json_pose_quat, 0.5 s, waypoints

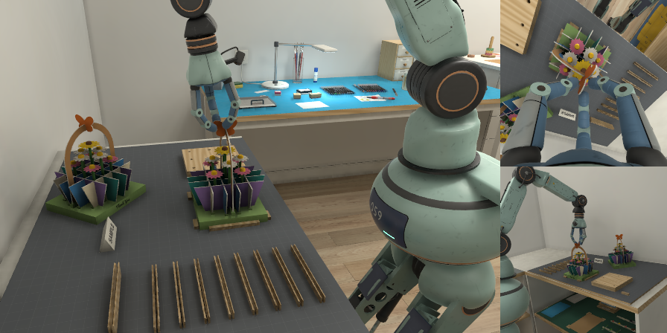R 425 -109 218, -16 1 -99, 0 100 1, 17, tips 0 -18 146, 14 9 146, -14 8 146. Base. Camera 558 696 486, -22 -88 -41, -97 24 0
{"arm": {"position": [0.425, -0.109, 0.218], "rotation": [0.082, 0.003, -0.997, -0.006], "gripper": 0.017, "thumb": [0.000, -0.018, 0.146], "index": [0.014, 0.009, 0.146], "middle": [-0.014, 0.008, 0.146]}, "base": [0.000, 0.000, 0.000]}

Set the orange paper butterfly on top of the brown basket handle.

{"arm": {"position": [0.425, -0.109, 0.242], "gripper": 0.018, "thumb": [0.000, -0.017, 0.146], "index": [0.015, 0.009, 0.147], "middle": [-0.014, 0.009, 0.147]}}
